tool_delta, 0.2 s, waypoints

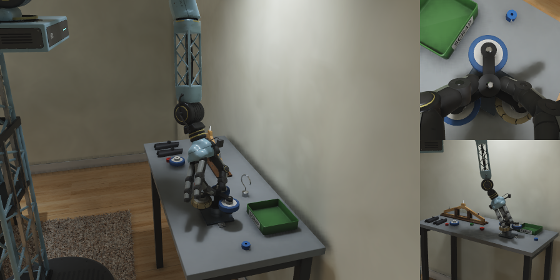R 28 628 1110, 35 84 -42, -71 -5 -70, 25, tips 0 -26 175, 30 112 167, 0 22 177, -30 110 168. Camera 743, 0 38 93, 100 -1 0

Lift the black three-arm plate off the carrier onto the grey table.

R509501486500500500485t500506498i500492505m500490497r500492505
